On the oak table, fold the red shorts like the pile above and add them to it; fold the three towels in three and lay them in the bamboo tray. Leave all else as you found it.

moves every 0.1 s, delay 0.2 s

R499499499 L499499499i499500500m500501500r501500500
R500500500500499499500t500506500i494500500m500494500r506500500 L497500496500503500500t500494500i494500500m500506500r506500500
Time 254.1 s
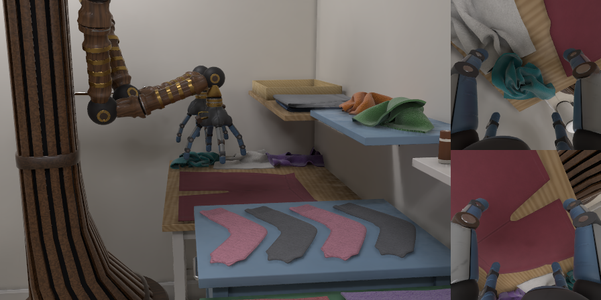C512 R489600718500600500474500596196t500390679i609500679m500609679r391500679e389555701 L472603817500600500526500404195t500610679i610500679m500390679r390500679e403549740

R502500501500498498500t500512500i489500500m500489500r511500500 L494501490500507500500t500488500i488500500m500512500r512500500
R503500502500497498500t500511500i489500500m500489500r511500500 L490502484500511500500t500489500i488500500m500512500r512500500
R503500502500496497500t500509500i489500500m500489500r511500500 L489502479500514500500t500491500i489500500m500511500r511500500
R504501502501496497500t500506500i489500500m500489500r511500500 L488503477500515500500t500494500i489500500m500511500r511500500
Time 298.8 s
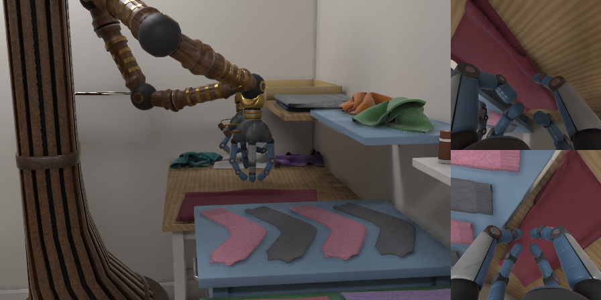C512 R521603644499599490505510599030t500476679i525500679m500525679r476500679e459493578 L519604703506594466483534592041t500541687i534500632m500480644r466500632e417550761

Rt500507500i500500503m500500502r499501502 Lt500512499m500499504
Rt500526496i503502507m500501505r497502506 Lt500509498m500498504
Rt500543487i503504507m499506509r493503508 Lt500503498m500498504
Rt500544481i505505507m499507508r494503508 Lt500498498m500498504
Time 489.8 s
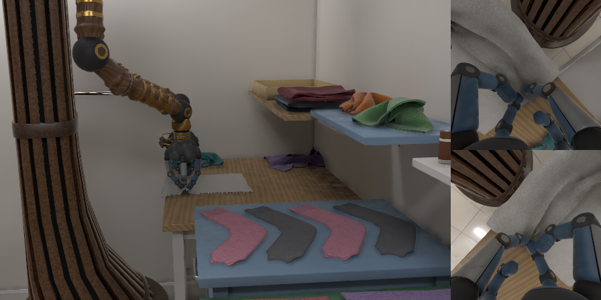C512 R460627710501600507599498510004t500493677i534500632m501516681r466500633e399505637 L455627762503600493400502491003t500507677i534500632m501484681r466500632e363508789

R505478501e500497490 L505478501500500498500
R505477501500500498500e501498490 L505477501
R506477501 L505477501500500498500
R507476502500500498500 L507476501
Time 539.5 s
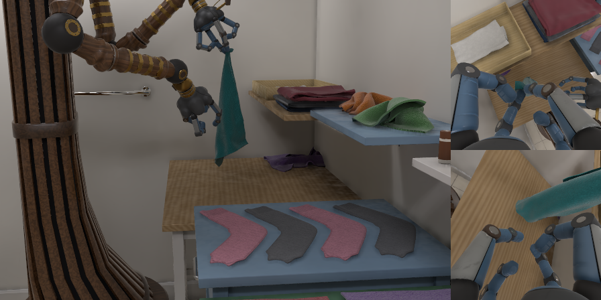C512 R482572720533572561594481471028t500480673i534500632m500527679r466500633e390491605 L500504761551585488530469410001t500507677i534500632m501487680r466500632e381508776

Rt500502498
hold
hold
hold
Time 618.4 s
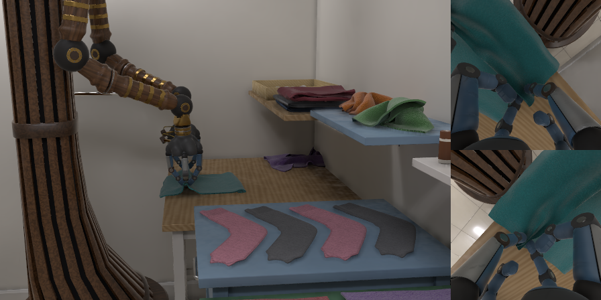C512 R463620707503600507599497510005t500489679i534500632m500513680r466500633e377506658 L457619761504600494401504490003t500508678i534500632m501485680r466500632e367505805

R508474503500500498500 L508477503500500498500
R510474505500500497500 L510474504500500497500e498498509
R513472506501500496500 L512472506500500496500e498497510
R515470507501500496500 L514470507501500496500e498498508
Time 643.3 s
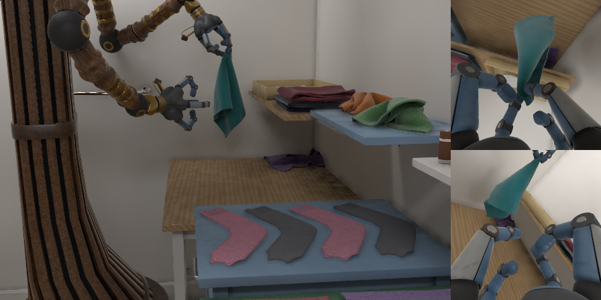C512 R476554727572507569569500427037t500473677i534500632m500530679r466500633e396489601 L500508792557582496427553543003t500508677i534500632m499485680r466500632e371494833

hold
L497499504
R499500499 L498499501
hold
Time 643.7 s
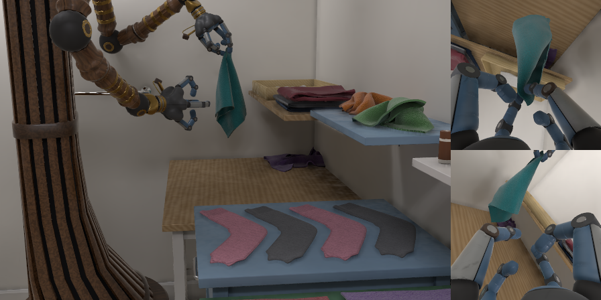C512 R476554730572507569569500427037t500473677i534500632m500530679r466500633e396489601 L500507795557582495425555537003t500508677i534500632m500485680r466500632e371495832

hold
hold
hold
hold
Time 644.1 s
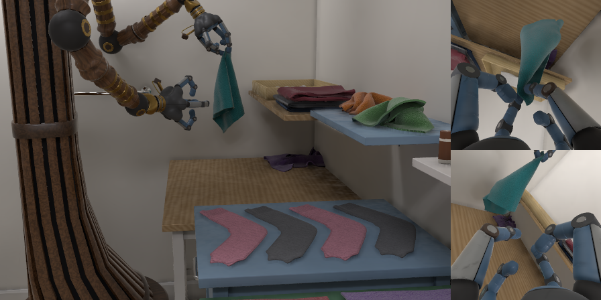C512 R475554729572507569569500427037t500473677i534500632m500530679r466500633e396489601 L499507795557582496424554537003t500508677i534500632m500485680r466500632e371495831

hold
hold
hold
hold
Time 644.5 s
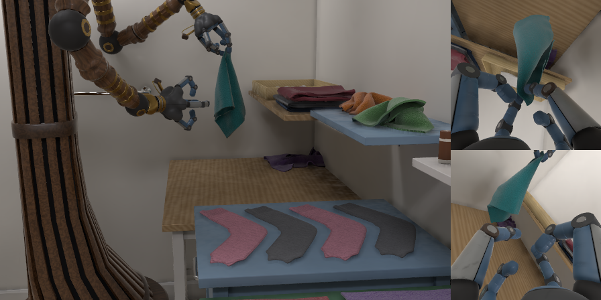C512 R475554729572507569569500427037t500473677i534500632m500530679r466500633e396489601 L499507795557582496424554537003t500508677i534500632m500485680r466500632e372496831

hold
hold
hold
hold
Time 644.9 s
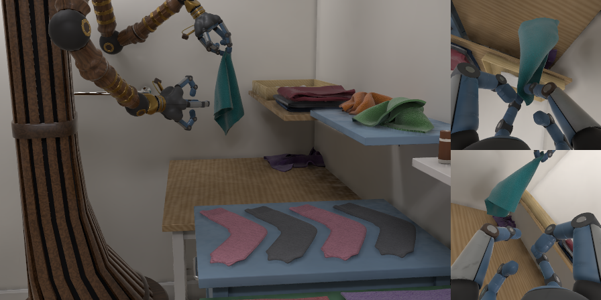C512 R475554729572507569569500427037t500473677i534500632m500530679r466500633e396489601 L499507795557582496424554537003t500508677i534500632m500485680r466500632e372496831

hold
hold
hold
hold
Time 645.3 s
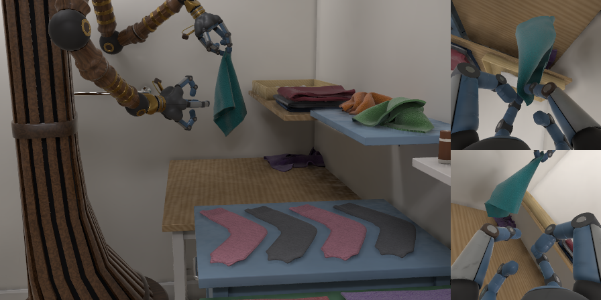C512 R475554729572507569569500427037t500473677i534500632m500530679r466500633e396489601 L499507795557582496424554537003t500508677i534500632m500485680r466500632e372496831

hold
hold
hold
hold
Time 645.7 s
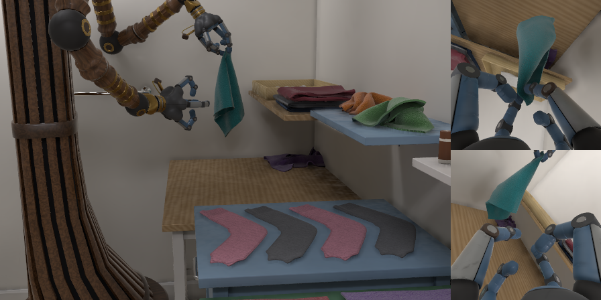C512 R475554729572507569569500427037t500473677i534500632m500530679r466500633e396489601 L499507795557582496424554537003t500508677i534500632m500485680r466500632e372496831

hold
hold
hold
hold
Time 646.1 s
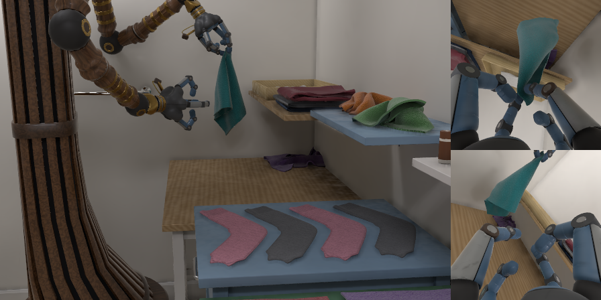C512 R475554729572507569569500427037t500473677i534500632m500530679r466500633e396489601 L499507795557582496424554537003t500508677i534500632m500485680r466500632e372496831

L499500502
hold
hold
hold
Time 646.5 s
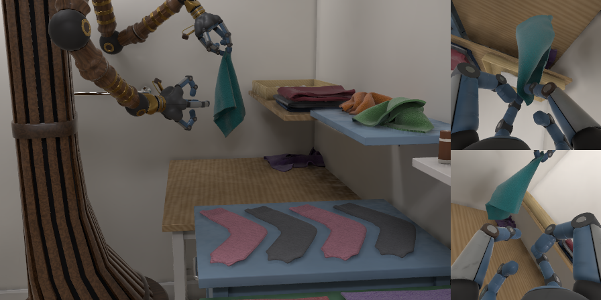C512 R475554729572507569569500427037t500473677i534500632m500530679r466500633e396489601 L499507795557582496424554537003t500508677i534500632m500485680r466500632e372496831

hold
hold
hold
hold
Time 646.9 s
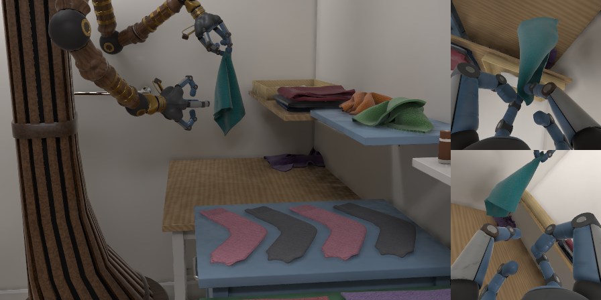C512 R475554729572507569569500427037t500473677i534500632m500530679r466500633e396489601 L499507795557582496424554537003t500508677i534500632m500485680r466500632e372496831

hold
hold
hold
hold
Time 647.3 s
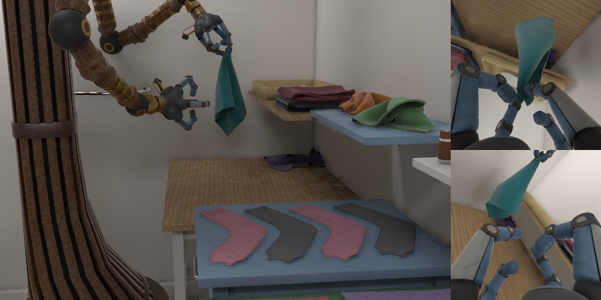C512 R475554729572507569569500427037t500473677i534500632m500530679r466500633e396489601 L499507795557582496424554537003t500508677i534500632m500485680r466500632e372496831

hold
hold
hold
hold
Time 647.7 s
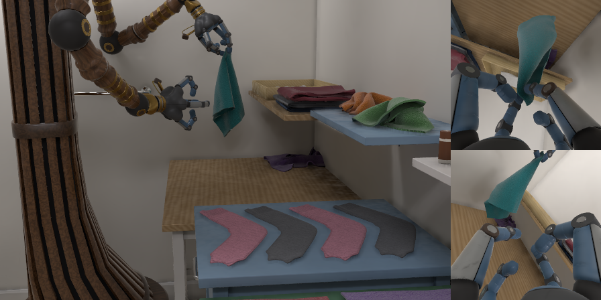C512 R475554729572507569569500427037t500473677i534500632m500530679r466500633e396489601 L499507795557582496424554537003t500508677i534500632m500485680r466500632e372496831

hold
hold
L499501501497496500500
L499503501494493500500
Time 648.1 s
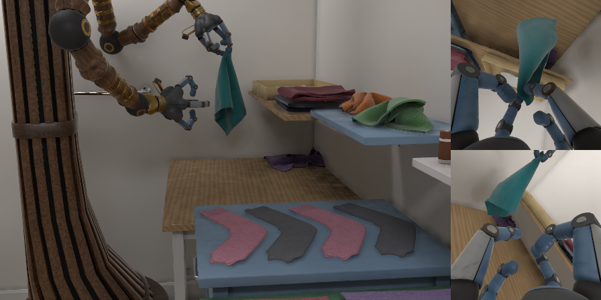C512 R475554729572507569569500427037t500473677i534500632m500530679r466500633e396489601 L499507795557582496424554537003t500508677i534500632m500485680r466500632e372496831

L499505500493490500500
L498505498493488500500
L498505496492488501500
L498505497492488501500
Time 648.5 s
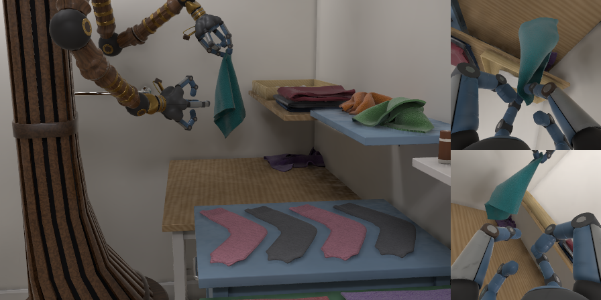C512 R476554730572507569569500427037t500473677i534500632m500530679r466500633e396489601 L500509795557582496421556523003t500508677i534500632m500485680r466500632e370499824

L499505498493489501500
L499505499494492500500
L499503500497495500500
hold
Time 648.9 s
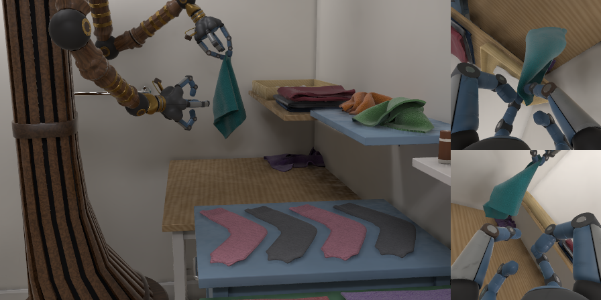C512 R475554729572507569569500427037t500473677i534500632m500530679r466500633e396489601 L500512794557582496418557502003t500508677i534500632m501485680r466500632e369502816

L498499499500500500500
hold
hold
L499499500
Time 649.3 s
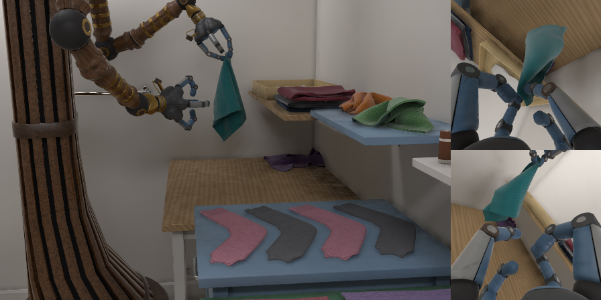C512 R475554730572507569569500427037t500473677i534500632m500530679r466500633e396489601 L499512794557582496418557499003t500508677i534500632m501485680r466500632e369502816

hold
hold
hold
hold
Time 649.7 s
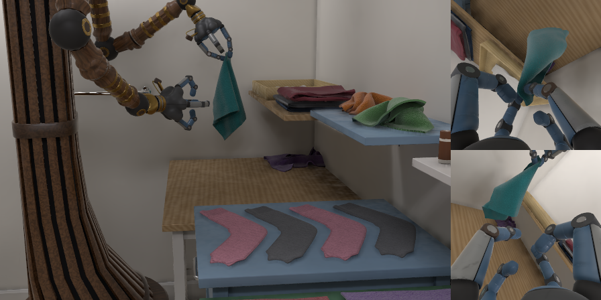C512 R475554730572507569569500427037t500473677i534500632m500530679r466500633e396489601 L500512794557582496418557499003t500508677i534500632m501485680r466500632e369502815

hold
hold
hold
hold
